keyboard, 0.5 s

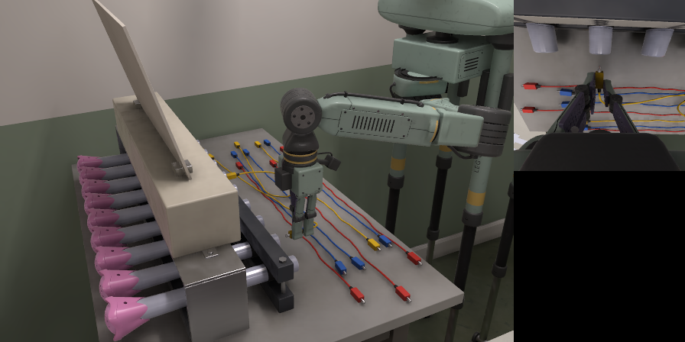R 66 529 800, 0 100 0, -42 0 91, 12. Base. Camera 600, -2 45 89, 100 4 0

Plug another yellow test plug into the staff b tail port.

> a4 f6 s2 e1 x12
